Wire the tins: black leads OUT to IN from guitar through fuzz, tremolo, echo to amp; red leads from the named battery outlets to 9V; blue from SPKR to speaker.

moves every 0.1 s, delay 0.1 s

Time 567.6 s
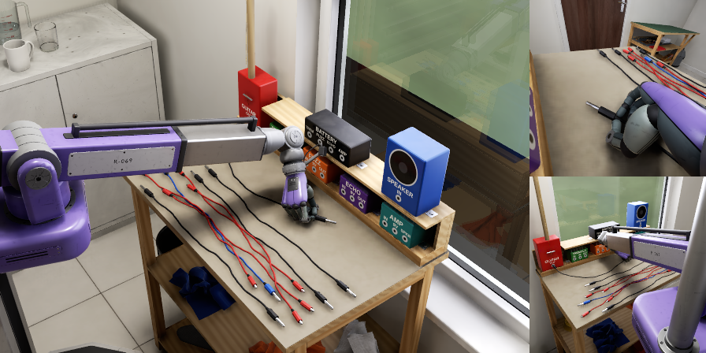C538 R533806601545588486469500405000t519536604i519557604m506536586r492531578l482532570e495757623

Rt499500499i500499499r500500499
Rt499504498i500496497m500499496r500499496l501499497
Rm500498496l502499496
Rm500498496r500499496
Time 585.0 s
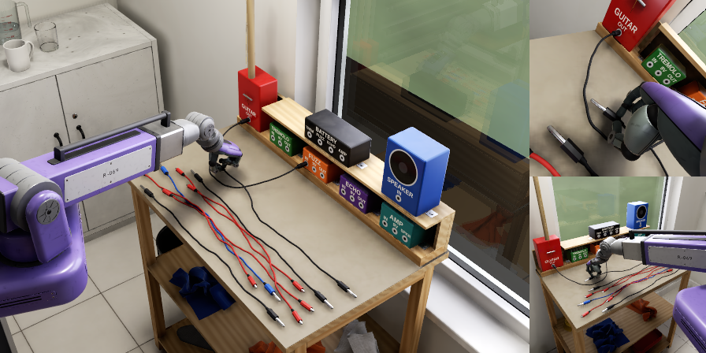C538 R469801649491600497571509570000t517536605i520557603m507532569r492529563l482531555e441743609

R501509497
R501506498
hold
Rt502514491i502488492m500500501r500501500l501500502
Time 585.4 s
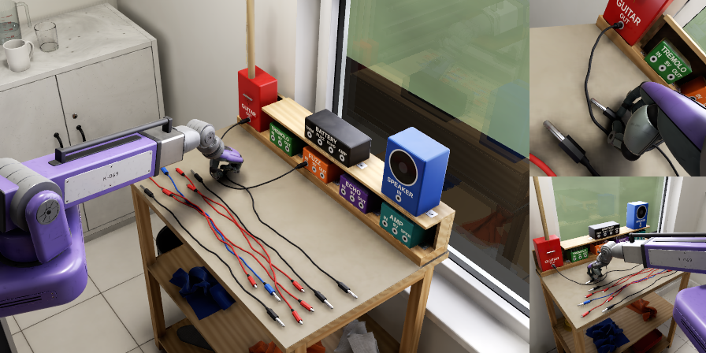C538 R469805648492600497571508570000t517536605i520557603m507532569r492529563l482531555e441747608

Rt503516489i503486490
Rt503519487i503484488
Rt503521485i504482487r500500499
R500499499t504523482i505480484
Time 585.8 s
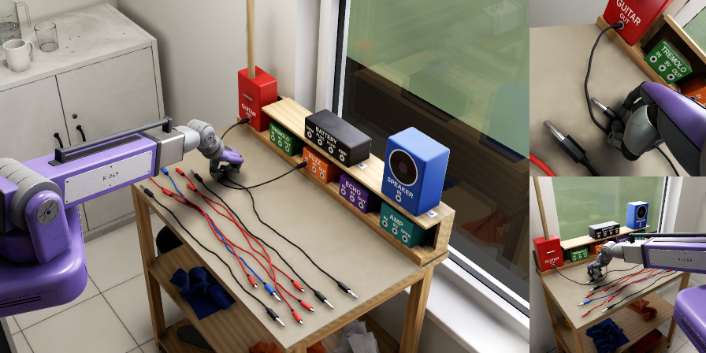C538 R469805648492600497571508570000t517536605i519557603m507532570r492529564l483531557e441747608

hold
hold
hold
Rt503520486i504483487
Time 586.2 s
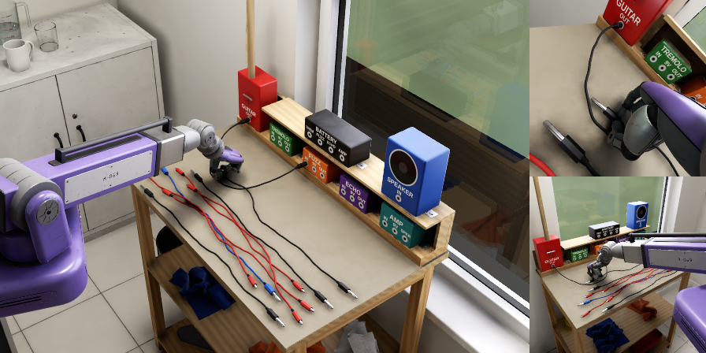C538 R469805648492600497571508570000t517536605i519557603m507532570r492529564l483531557e441747608

Rt501509494i502492495r500500499
Rt500499500i500501500r500501500l500500499
Rr499500500l500500499
Rt500498500r499500500l500500501
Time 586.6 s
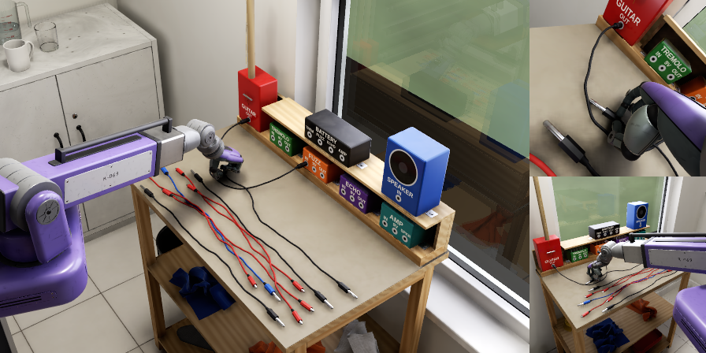C538 R469805648492600497571508570000t517536605i521557603m507532570r492529564l483531556e441747608

Ri499501500r500499500l500500501
Rt500497500i499502501
Rt500494501i499507502m500500503r500500503l500500502
Rt500492500i498509502m500501507r500501505l500501505
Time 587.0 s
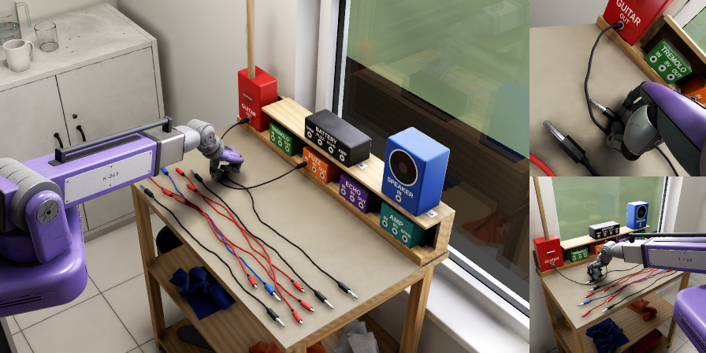C538 R469805648492600497571508570000t517534605i519559603m507532570r492529564l482531557e441747608

Rt501496499i499507501m500501506r499501506l500500506
Rt501500498i500502500m500503510r500500503l500501509
Rm500502506r500501503l501500506
Ri500499500m500502506r500501503l500501503
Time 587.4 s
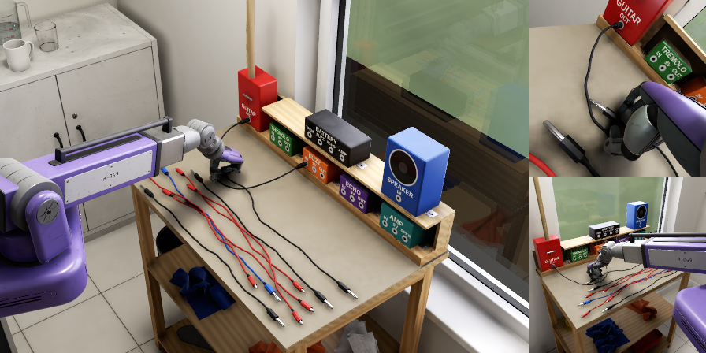C538 R469805648492600497571508570008t517528605i518567605m507533577r492530570l482531563e441747608

Rr499501503l501501502
Rm499501503r499501503l500501502
R500497499m499501503r499501503l500501502
R500495499r500501503l500501502
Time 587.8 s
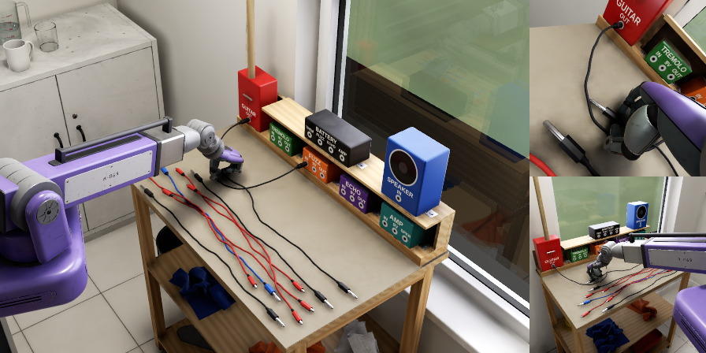C538 R469805648492600497571508570007t518529604i518567605m506535584r491531575l482532567e441747608

R500491499m500501502l501501502
R499487499t500501500i500499500m500501502r500500502l501500503
R500483498501500500500l500500501
R502480496502501499500m500500501l500500501
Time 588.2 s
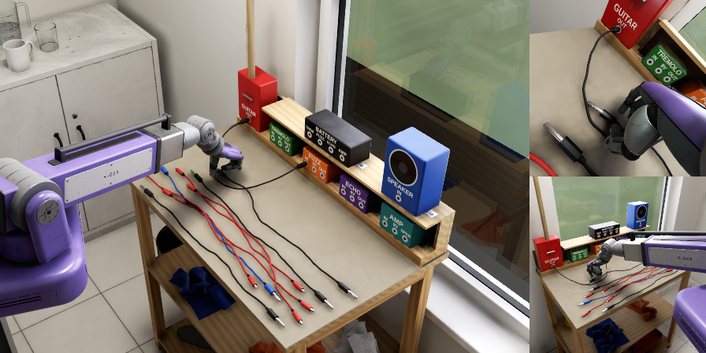C538 R469801648492600497571508570007t518529604i518566605m506536586r491532578l482532570e441744608

R506484493503502497500l500500501
R508491491504502496500
R505501494503502496500
R500508499
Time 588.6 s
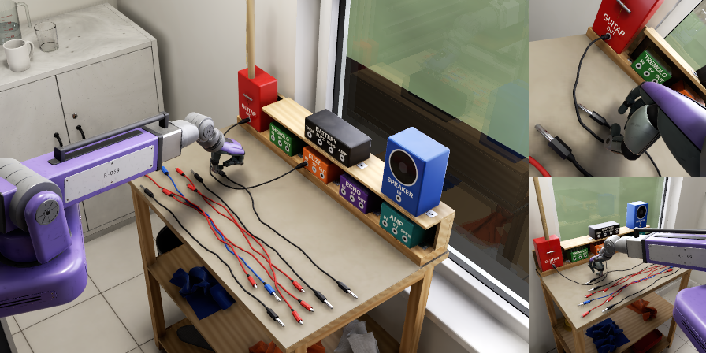C538 R472796646496600502573502568006t518530604i518566605m506536587r491532578l481532570e441740604

R497508501
R498503500501500500500
R499500499
hold
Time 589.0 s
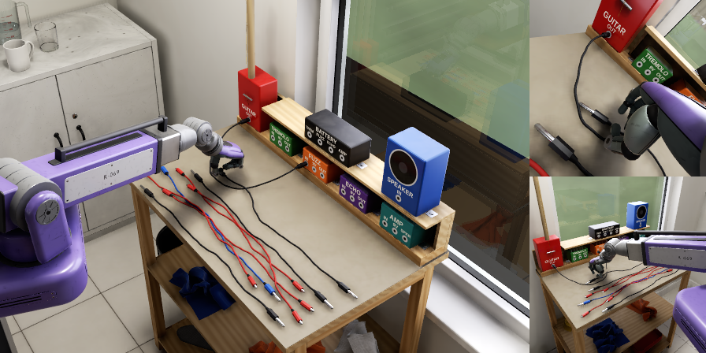C538 R471799646497600503574500568006t518530604i518566605m506536587r491532578l481532570e440743604

hold
R498501503500493500500
R496503506500488499500
R495507506500490499500
R495510504500496500500
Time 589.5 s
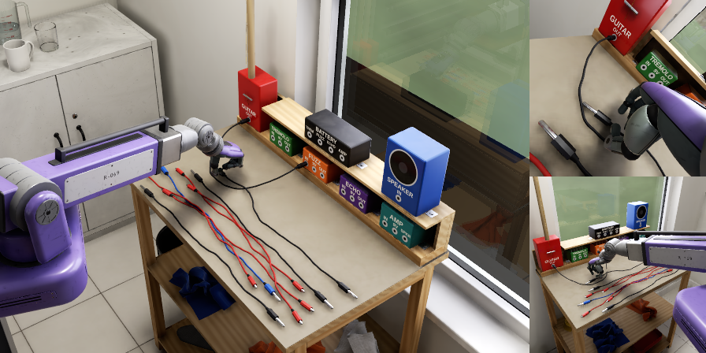C538 R470800648498600502568500574006t518530604i518566605m506536587r491532578l481532570e440744604

R496511502
R498511501
R499510500
R500508499
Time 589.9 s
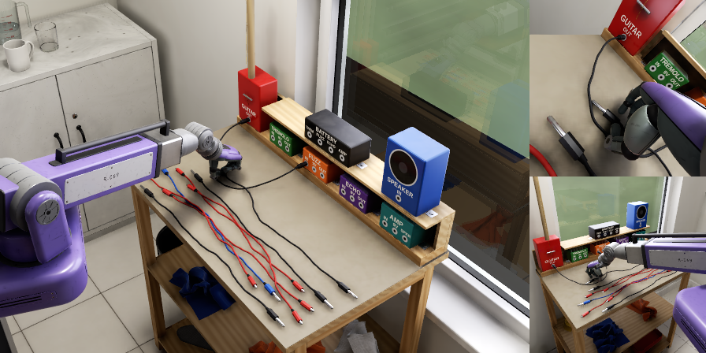C538 R469804649498600502565500576006t518530604i518566605m506536587r491532578l481532570e440748605

R500504499
hold
Rt500501500i500499500
Rt500505500i501496500
hold
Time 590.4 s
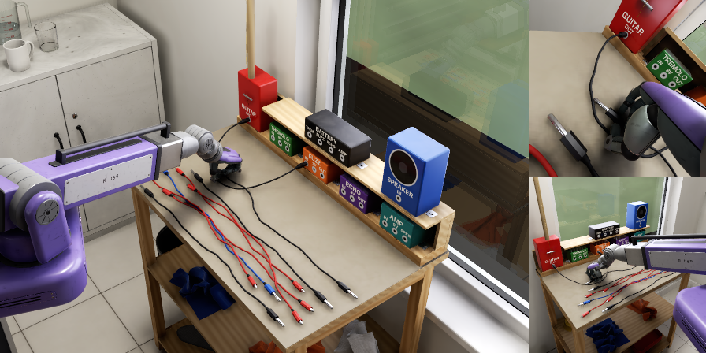C538 R469806649498600502565500576006t518530604i518566604m506536587r491532578l481532570e440749605

Ri500496500
Rt500499500i500496500
Ri500496500
Ri501496500
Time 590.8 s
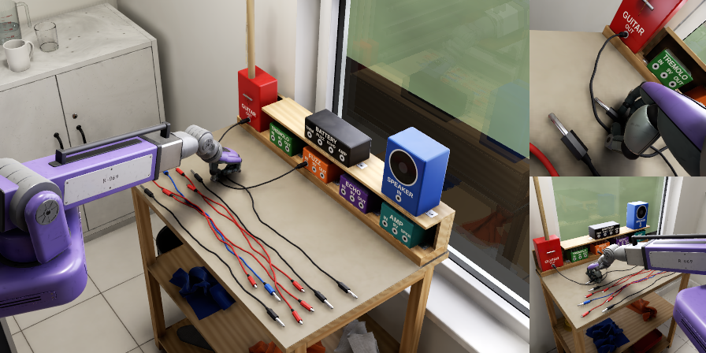C538 R469806649497600502565500576002t518532604i519561604m506536587r491532578l481532570e440749605

Ri501496500
Ri500498500
Rt500503500i500498499m500500499r500500499l501500500
Rt500505499i500497498m500498496r500499496l502499497
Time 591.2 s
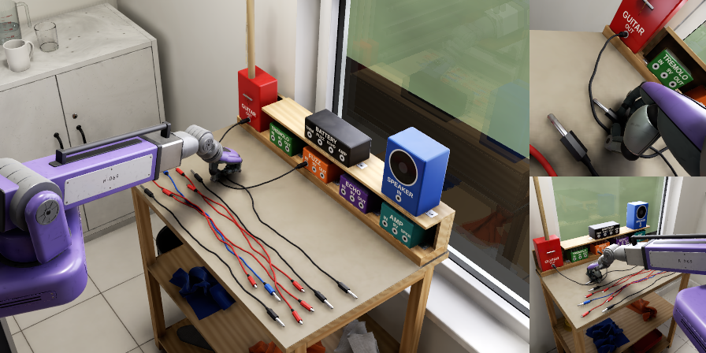C538 R469806649497600502565500576001t518530603i519557604m506536587r491532578l481532570e440749605

Rl502499496
Rt500504499i501496498m500498496r500499496
Ri501495498m500498496r500499496l502499496
Rt500503499m500498496r500499496l501499496
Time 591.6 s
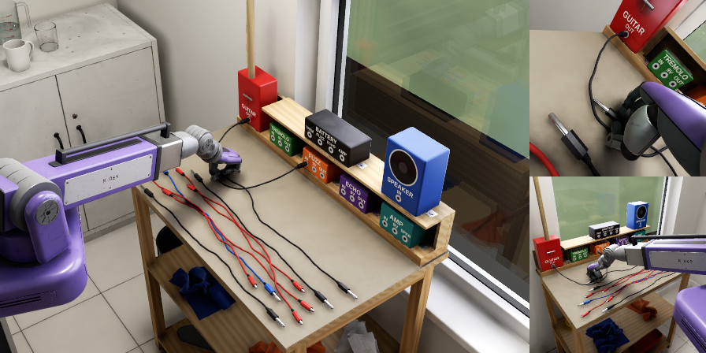C538 R469806649497600502565500576000t518533604i519558604m506534583r491531575l483531567e440749605

Rm500499496r500499496
Rt500503498m500499496r500499496l501500497
Ri501494497m500499496r500499496
hold
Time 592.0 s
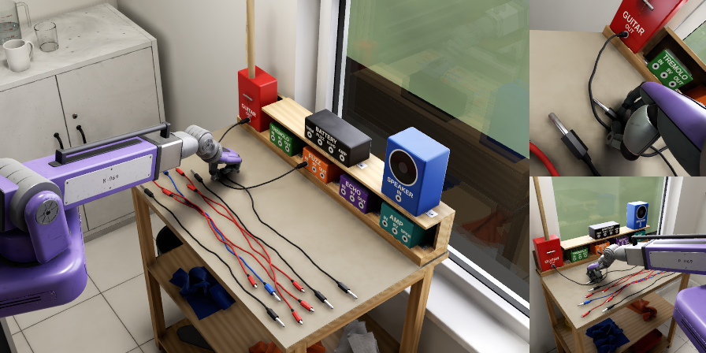C538 R469806649497600502565500576000t518534604i519558604m506532577r492529570l483530561e440749605

Rm500500497r500499496l500501499
R500501500t500509495i502489493m500501499r500500497l500501500
R500499500t502518489i504482486
R500496499t503524483i506477479m500500499r500500498l501500500
R501492499i505476479m500500497r500500497l501500499
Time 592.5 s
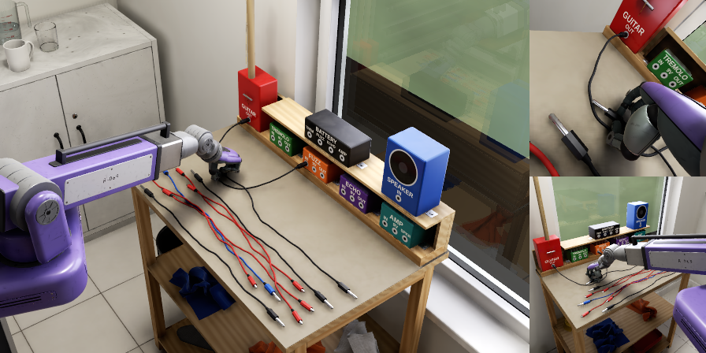C538 R469806649497600502565500576000t518535604i520557604m506533575r492529568l483531560e440749605

R502487498500501500500t503524483i505477480r500500496l501500498
R504483496500503500500i506478481m500500497
R505482495500507501500t504524481r500500497
R505485496499512502500
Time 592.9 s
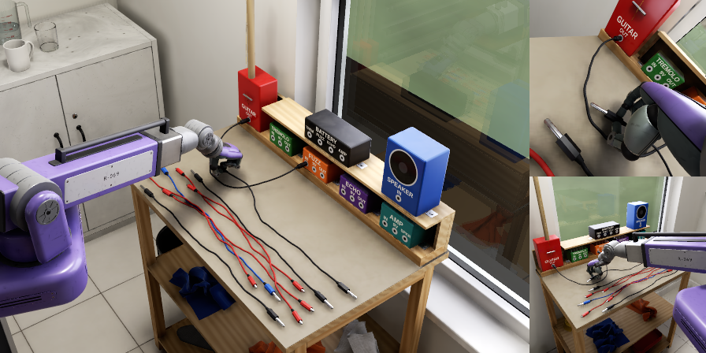C538 R470801648497600502567500574000t516535606i519556602m507533571r492529565l483531557e440745605

R504490499499517503500
R504493501499519503500
R505494503499519503500
R505495504499519503500
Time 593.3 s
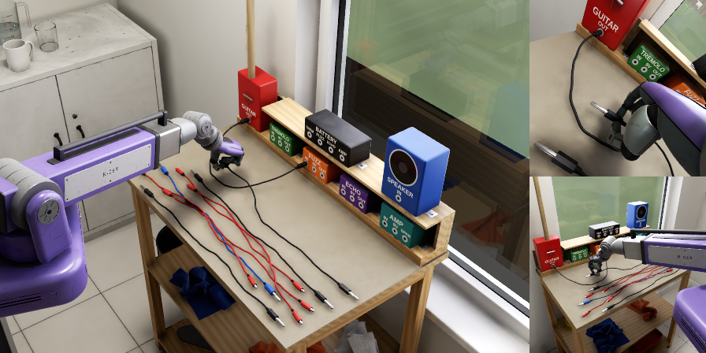C538 R471797648493600502582504556000t517535606i519556603m507533571r492529565l483531557e439741608

R505496505499520503500
R505497505499520503500t503525479m500500499r500500498
R505496506500519503500
R505496506500519503500
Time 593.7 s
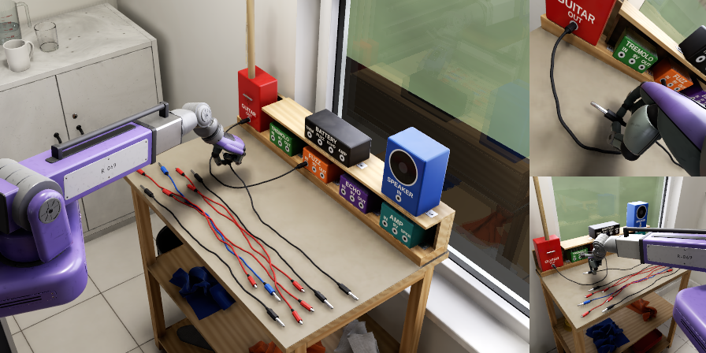C538 R473796651490599503594509532000t517535606i519556603m507533571r492528565l483531557e440739615

R505496506500519503500
R505497506501520503500
R505497506501520503500
R505497507501519503500
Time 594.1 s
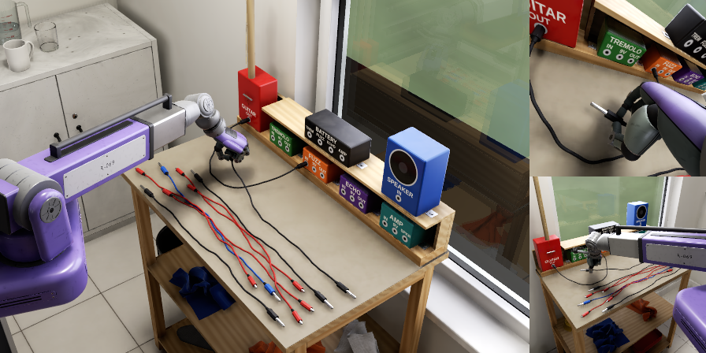C538 R475794654487599508599513504000t516535606i519556603m507533570r492528565l483531557e441738623

R505497507501519503500
R505496507501519503500
R505496506502519503500
R505497506502519502500
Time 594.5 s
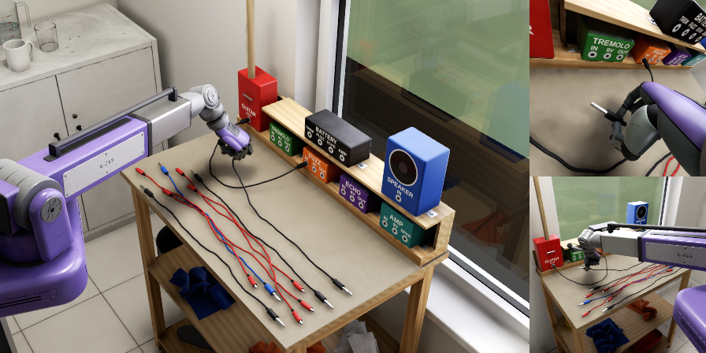C538 R478793657485598513596518478000t516535606i519556603m507533570r492528565l483531557e444736631

R505497506502519502500
R505497507502519502500
R505497507502520503500
R505497507502520502500
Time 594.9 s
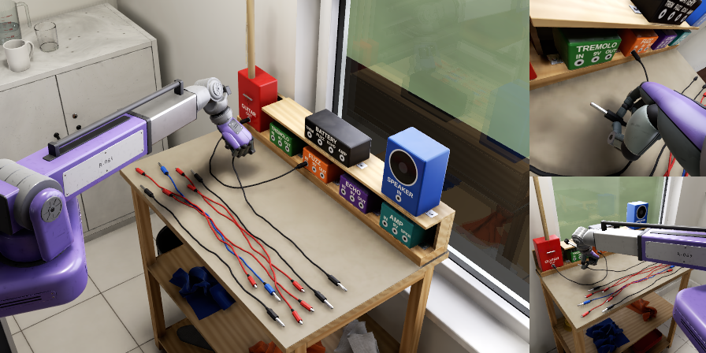C538 R480792660487597520586521453000t516535606i519556603m507533570r492528565l483531557e447735637

R505498506502519502500
R505499506503519502500
R506501505503518501500
R506502505503517501500
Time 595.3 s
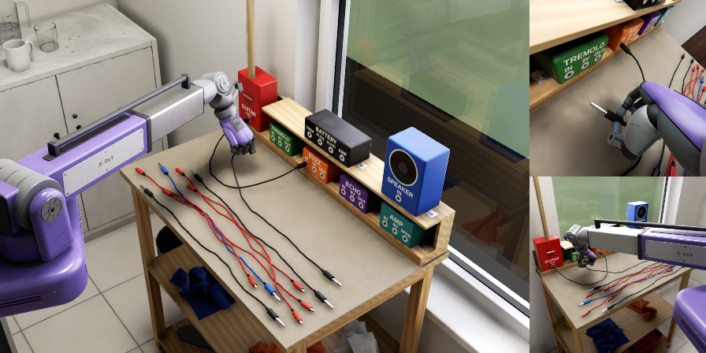C538 R482792664490596527569526433000t516535606i519556603m507533570r492528565l483531557e451735644

R507503505502513501500
R509504506501508501500
R507504505501504500500
hold
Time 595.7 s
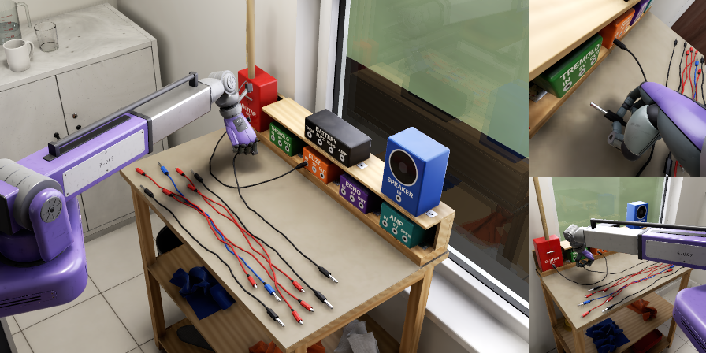C538 R485794666494595530557528423000t516535606i519556603m507533570r492528565l483531557e456736649

hold
R500498499500500500500
hold
R501499499
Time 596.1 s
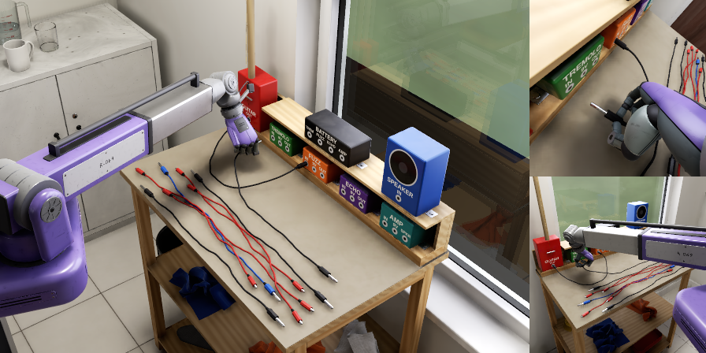C538 R486794667494595531556528422000t516535606i519556603m507533570r492528565l483531557e457736649

R503500501500501499500
R507501504500502498500
R511502507500503498500
R513501508500503498500
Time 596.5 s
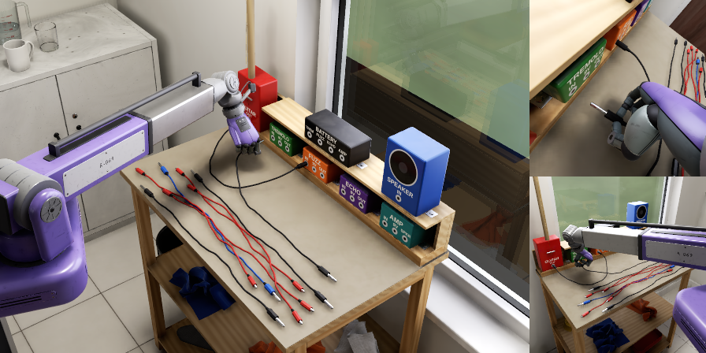C538 R488795668496595531555527421000t516535606i519556603m507533570r492528565l483531557e457737651

R512500507
R510500505500501499500
R507499504
R505499503
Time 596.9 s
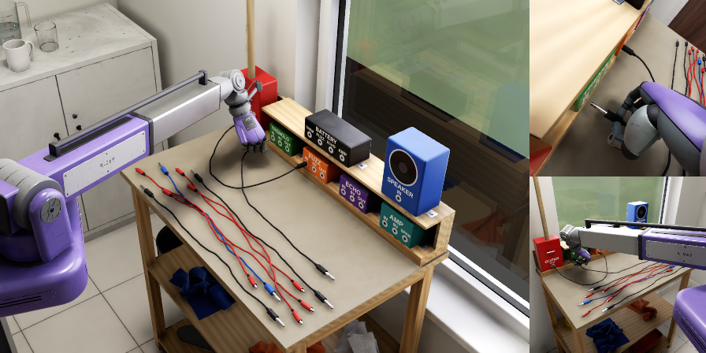C538 R493796671499595530554526420000t516535606i519556603m507533570r492528565l483531557e461738655

R505498503
R505499502
R503499501
hold
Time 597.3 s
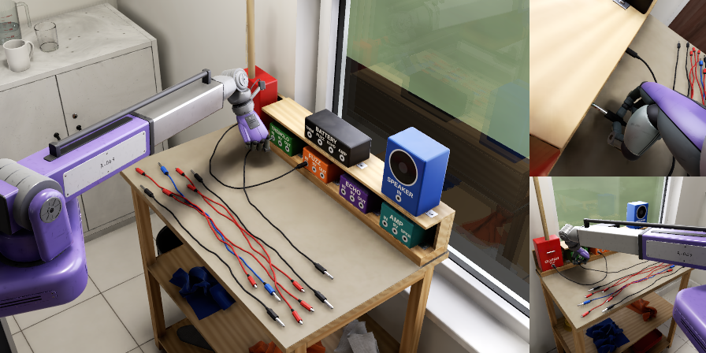C538 R495796673499595530554526420000t516535606i519556603m507533570r492528565l483531557e464738656

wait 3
R503496501500500499500
R506494503
R508495504501501498500t504525478i505479482
R508497504
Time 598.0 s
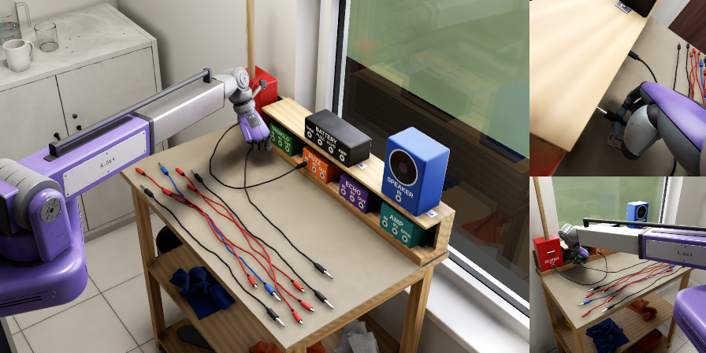C538 R496795674499595530554526420000t516535606i519556603m507533570r492528565l483531557e465737657

R509498505501502498500
R509498507501504499500
R509498506500506500500
R510499506499506501500
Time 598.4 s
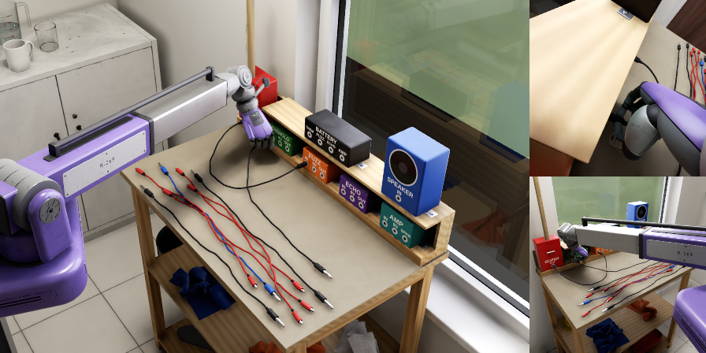C538 R499794675502595531552526418000t514536606i519556603m507533570r492528565l483531557e467737659

R510499507
R510500506500501500500
R507500504
R506499503
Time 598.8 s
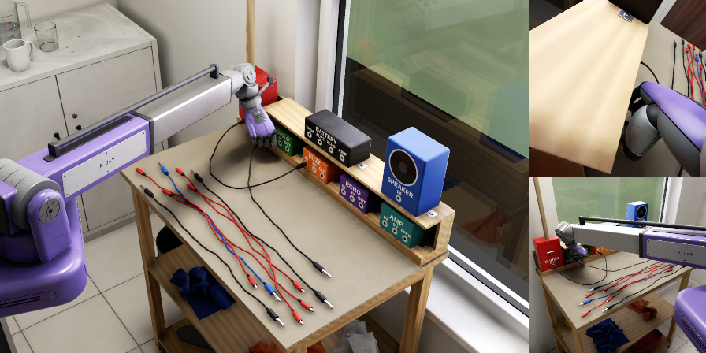C538 R501794677503595530547525415000t512536606i520556603m507533570r492528565l483531557e469737663

hold
hold
R504499501t507520486i504482486l500501500
R503499501t502507496i501493496r500500499l500501500
R502500500500500501500t500499500i500501500r500500501l500500501
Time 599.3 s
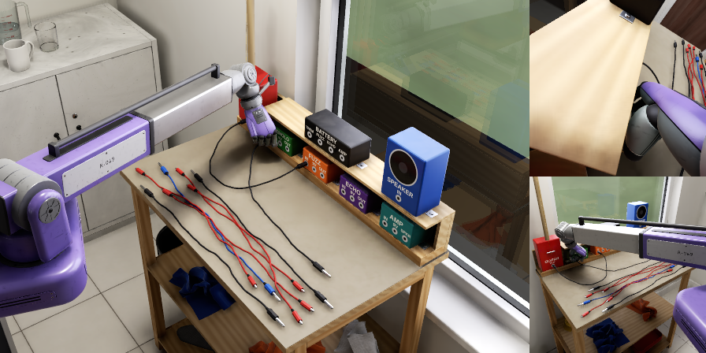C538 R501794677504595530546525415000t512536606i519556603m507533570r492528565l483531557e470737663

R501500499r500500501l500499500
R499500498t501499499
R498499497i500501500r500500499
R496498496t501497500i500503501
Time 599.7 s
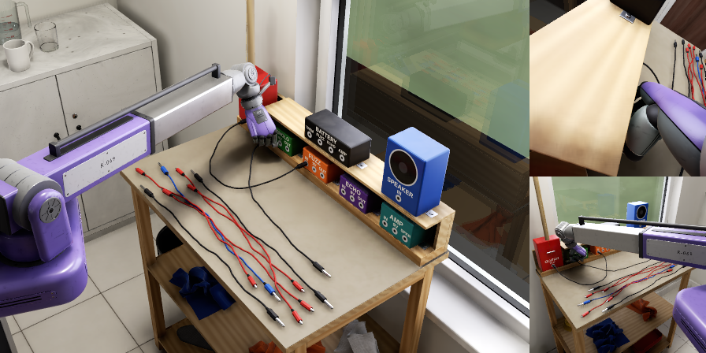C538 R501794677503595530546526415000t511534607i519558603m507533570r493528565l483531557e470737663

R494496495t502495500i499507502m500500504r500500503l501500504
R493493494t504495499m500502510r499501506l500501508
R492490493t504499498i499502501m500502511l500500506
R489486491500501500500t503499498i499502500m500502511l499502509
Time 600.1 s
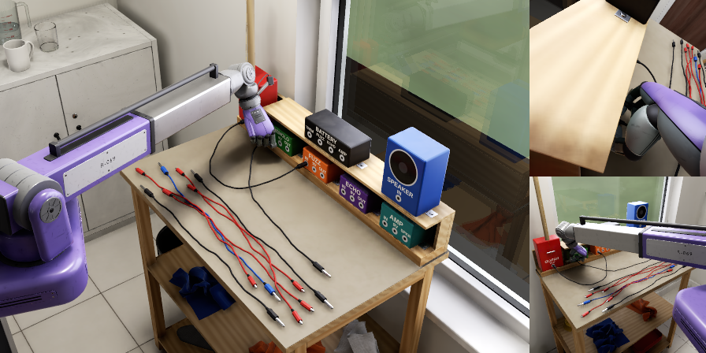C538 R500793676503595530546526415003t514530606i519564605m507533574r492529568l483530560e468736661

R486483486500503500500t502500498m500501503r500501503
R490487477499506500500t501500499m500501503r500501503
R496492468498509500500m500501503r500501503l500501504
R503497457497512500500r499501503
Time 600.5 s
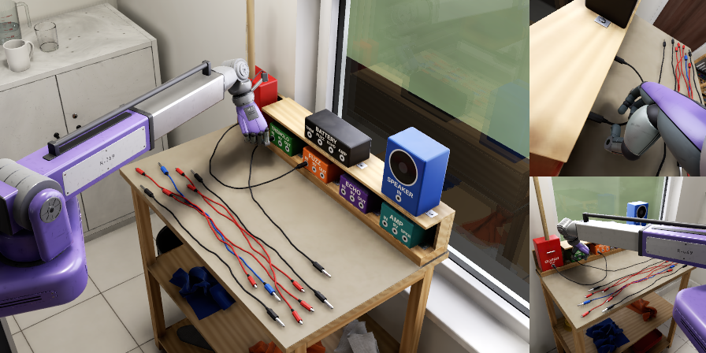C538 R495788670504595530543525413006t517529604i518566605m507535582r492530574l482532567e464731657

R508500449497515501500m500501503r499501503
R512502446497516501500
R514502446497516501500r500500501l501500501
R515502446496516502500
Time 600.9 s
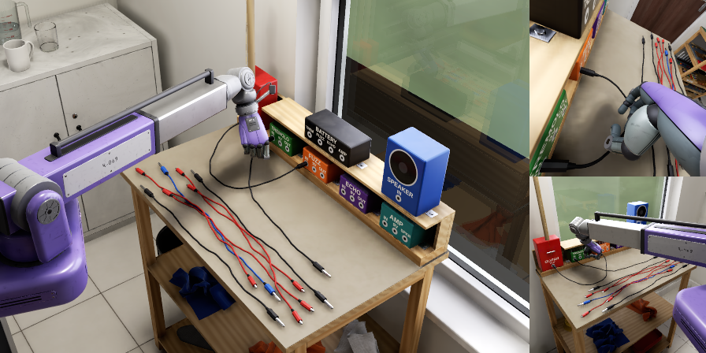C538 R498788651509596525525522406006t517530604i518566605m507536586r491531578l481532570e468732643

R516502446496516502500
R517502446497517502500
R517502446497517502500
R517502446497516502500
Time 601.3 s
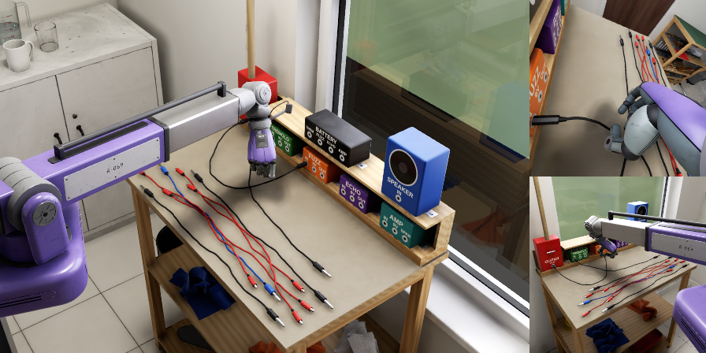C538 R505789629511598519502519402006t517530604i518566605m507536587r491531578l482532570e478733628

R517502446497516502500
R516502446497516502500
R516502447497517502500
R517502446497517502500
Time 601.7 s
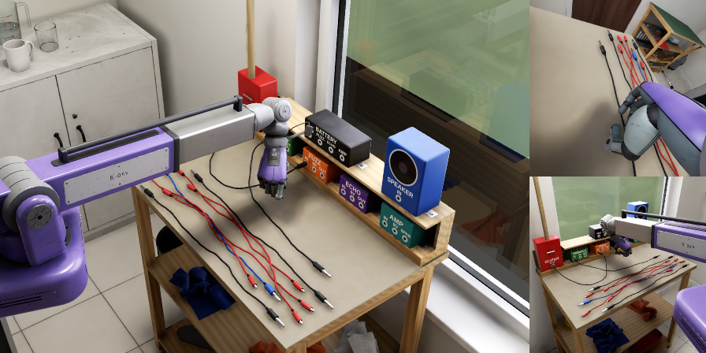C538 R512790607512598512479515403006t517530604i518566605m507536587r491531578l482532570e489734613

R517502447498516503500
R517502446498516503500
R517502446498517502500
R516502446499517501500
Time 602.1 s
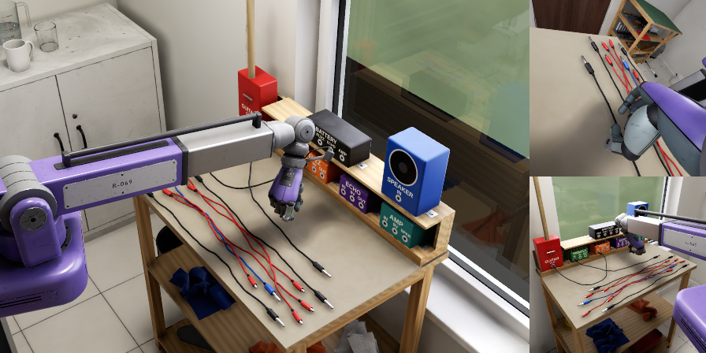C538 R519792585510599507456511411006t517530604i518566605m507536587r491531578l482532570e501736595

R516503447500516500500
R514505453499514501500
R512507461498512503500
R510511473498508504500
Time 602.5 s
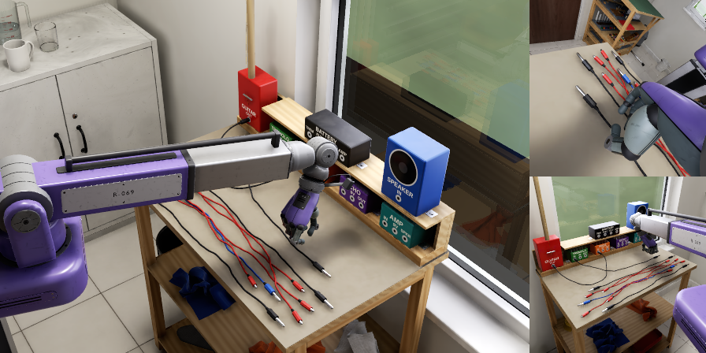C538 R526793564510599504437510423006t517530604i518566605m507536587r491531578l482532570e512738577

R508513484499504503500
R504508493
R501502498
hold
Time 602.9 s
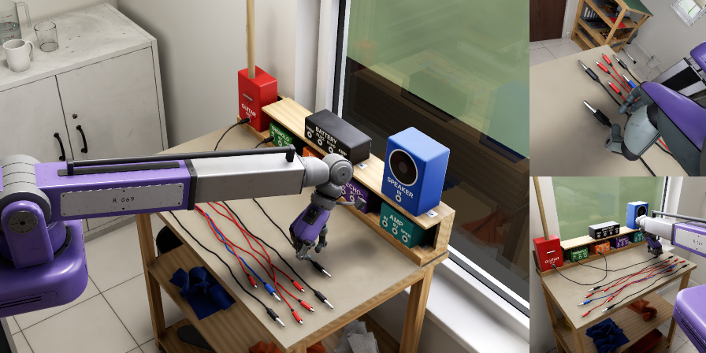C538 R530798557506600502431505428006t517530604i518566605m507536587r491531578l482532570e519742570

hold
R499499499
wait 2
R498499499
hold
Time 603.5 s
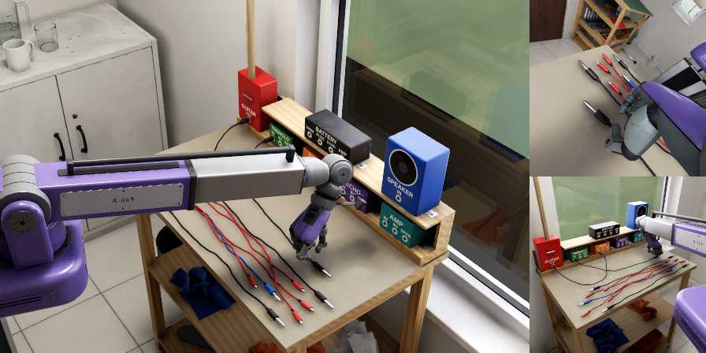C538 R529798557506600502431505428006t517530604i518566605m507536587r491531578l482532570e519743570

hold
hold
R500502500495501499500
R501506499491502499500
R503510498492502499500
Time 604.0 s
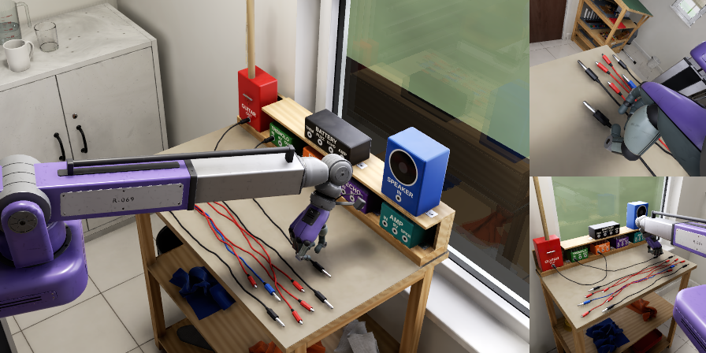C538 R529798557507600499431504428006t517530604i518566605m507536587r491531578l482532570e519743571

R504511496
R503511495
R502511496
R501510498
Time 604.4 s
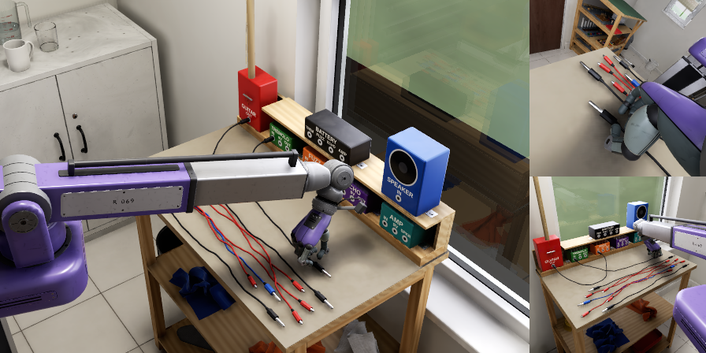C538 R531803555507599492430500429006t517530604i518566605m507536587r491531578l482532570e521749573

R500508499
hold
hold
Rt500501501i500499501
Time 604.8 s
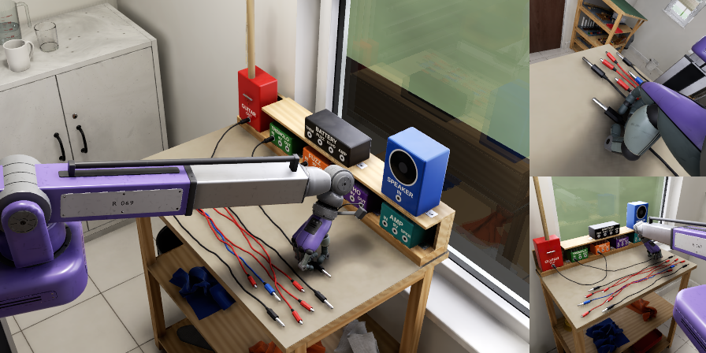C538 R531806555507599492430500429006t517530604i518565604m507536587r491531578l482532570e521751573

Rt500505500i500496500
hold
Ri500496500
Ri500496500
Rt500502501i500496500
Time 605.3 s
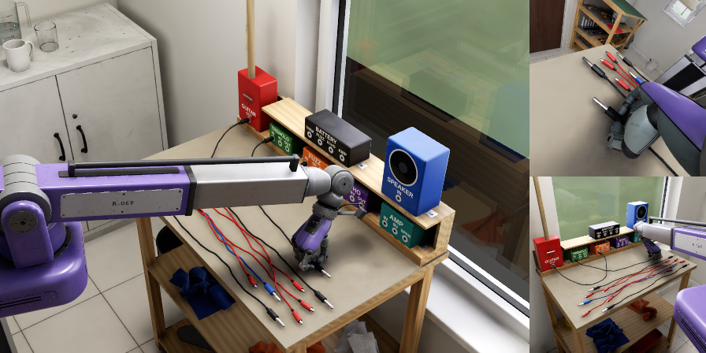C538 R531806555507599492430500429000t517534603i518562604m507536587r491531578l482532570e521751573

Rt500498500i500499500r500500499
Rt501501499i501498499m500499497r500499496l501500497
Rm500498496l502499496
R500501500t501504499i501496499m500498496r500499496
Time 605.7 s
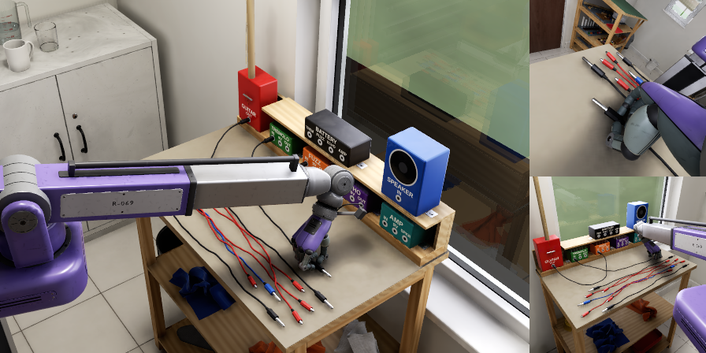C538 R531806555507599492430500429000t518534603i519560604m507535585r491531577l482532569e521752573

Rm500498496r500499496l502499496
Rt500503499i500496498m500498496r500499496l501499496
Rm500499496r500499496l501499496
Rm500499496r500499496l501500497
